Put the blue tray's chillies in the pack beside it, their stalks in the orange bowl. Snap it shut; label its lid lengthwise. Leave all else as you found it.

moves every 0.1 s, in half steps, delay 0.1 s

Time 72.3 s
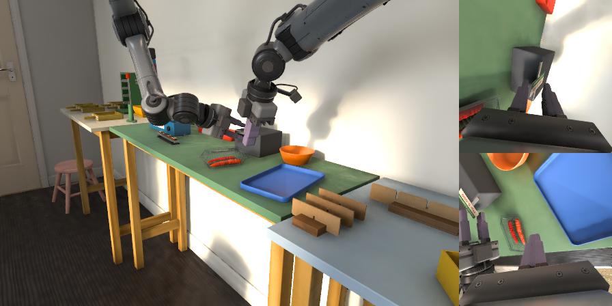C516 R514548436485593535537538415000e553466344 L513550484575540552531409527029e427472492

hold
hold
hold
hold
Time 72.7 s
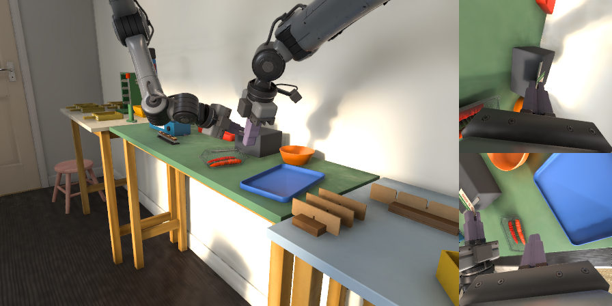C516 R514548436485593535537538415000e554466344 L513550484576540552530408527000e427472492

hold
hold
L497488496e488498503
L491474491e472496507
L472466475497506501500e453496511
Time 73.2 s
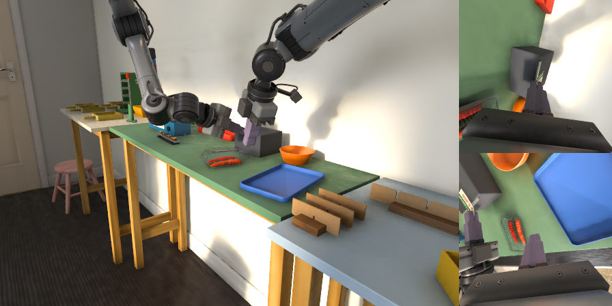C516 R514548436485593535537538415000e554466344 L513549484576540552530408526000e426472492

L458464458498514499500e436496509
R496500509 L446480437500522500500e426502493
R491502523 L441502419501526498500e433508482
R482504547 L444518413501528498500e447512477
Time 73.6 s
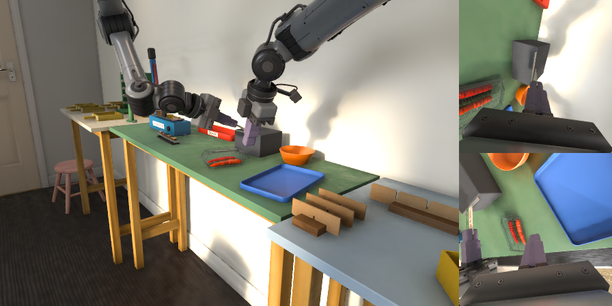C516 R513548437485593535537538415000e553466345 L504543474580541544534409524000e413472492

R476502568500498500500 L451522421500524500500e457512475
R479500563 L467516449500516500500
R486500542 L483510470500510500500
R496502518
